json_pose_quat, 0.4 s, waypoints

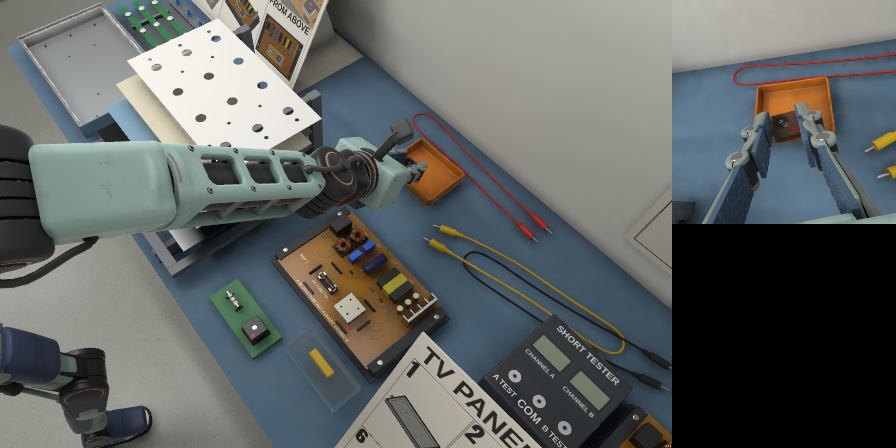R 793 166 84, 63 45 -64, 57 -82 -2, 27. Base. Camera 545 -308 754, 13 50 -85, 97 -26 0
{"arm": {"position": [0.793, 0.166, 0.084], "rotation": [0.137, -0.865, -0.264, -0.404], "gripper": 0.027}, "base": [0.000, 0.000, 0.000]}

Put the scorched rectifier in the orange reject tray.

{"arm": {"position": [0.819, 0.196, 0.064], "rotation": [0.139, -0.863, -0.276, -0.400], "gripper": 0.015}}
